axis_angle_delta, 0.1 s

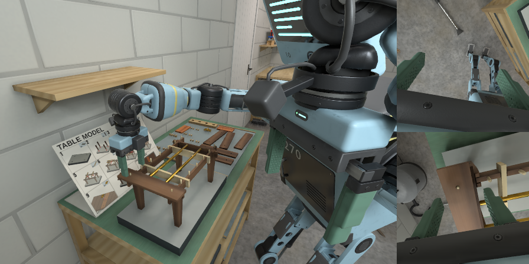R 646 -86 238, 1 0 -100, -65 -76 -1, 62. L 400 319 440, 0 0 -100, 0 -100 0, 110. Base. Camera 573 490 621, -21 -88 -43, -97 22 1

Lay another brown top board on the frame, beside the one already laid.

right position: -1.5 -1.5 0.3; rotation: 0.27 0.95 -0.17 0.2
left position: 0.0 -0.1 0.0
